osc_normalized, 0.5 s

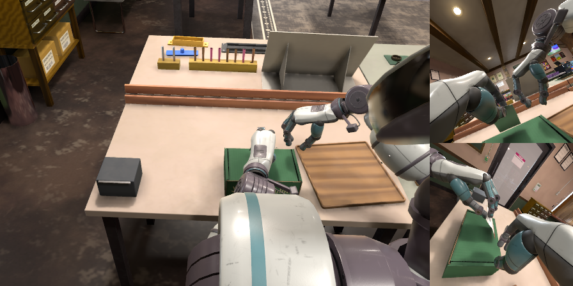R 767 -19 934, 7 15 -99, 38 91 17, 25, tips 21 35 154, 30 81 155, 6 81 155. L 709 86 963, 75 -19 -63, -65 -3 -76, 0, tips 22 -51 152, 30 -67 154, 6 -68 154. Base. Camera -138 244 1686, 76 0 -65, 2 -100 3

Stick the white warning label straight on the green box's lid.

[0.002, 0.177, -0.042, -0.069, -0.006, 0.099, 0.58, 0.000, 0.000, 0.000, 0.000, 0.000, 0.000, 0.000, 0.000, 0.000, -0.060, -0.007, -0.181, -0.007, 0.001, 0.000, 1.00, 0.000, 0.000, 0.000, 0.000, 0.000, 0.000, 0.000, 0.000, 0.000, 0.000, 0.000, 0.000]
